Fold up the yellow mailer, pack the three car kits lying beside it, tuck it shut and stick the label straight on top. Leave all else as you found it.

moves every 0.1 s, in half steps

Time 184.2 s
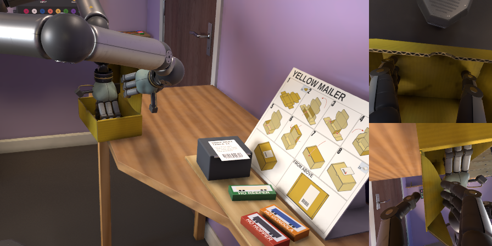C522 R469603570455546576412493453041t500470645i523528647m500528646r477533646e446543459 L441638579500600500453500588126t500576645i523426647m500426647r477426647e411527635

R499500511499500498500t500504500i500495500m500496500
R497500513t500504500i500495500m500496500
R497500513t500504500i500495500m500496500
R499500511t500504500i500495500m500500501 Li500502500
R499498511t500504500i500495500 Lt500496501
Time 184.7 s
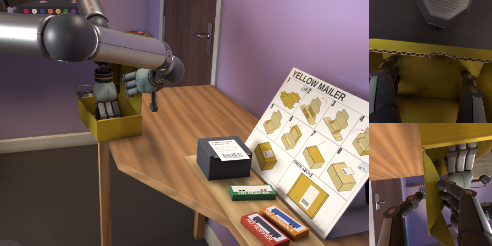C522 R469603573455547576412493453032t500475645i523521646m500525647r477534646e447543460 L441638579500600500453500588126t500576645i523426646m500426646r477426647e411527635

R498498509t500504500i500495500m500501500
R498500507t500504500i500495500
R500500506t500504500i500501500 Lt500495502m500500501
Rt500504500i500501500 Li500502501
Rt500504500 Lr500502500
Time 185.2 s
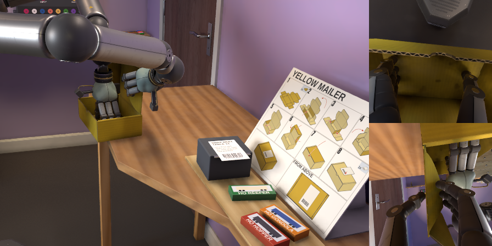C522 R469603574455547576412493453028t500481645i523519647m500526646r477534646e447543461 L441638579501600500453500588126t500576644i523426646m500425647r477426647e411527635

R499500504t500504500 Lm500501500
Rt500504500 Lm500501500
R501500504t500504500 Lt500494503
Rt500504500 Li500502502r500502501
Rt500504500
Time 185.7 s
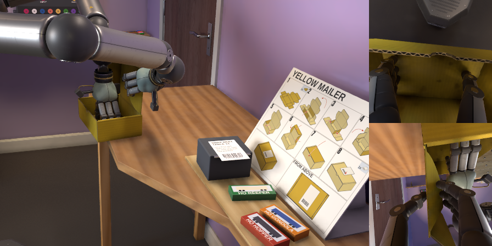C522 R469603574455547576412493453023t500486645i523520647m500526646r477534646e447543462 L441638579500600500453500588126t500576645i523426647m500426646r477426646e411527635

Rt500501500
Rt500509496i500493498m500494499r500494499
Rt500518491i500488496m500489497r500489498
Rt500523487i500485495m500486496r500486497
Rt500518490r500490498 Lm500502501r500502502
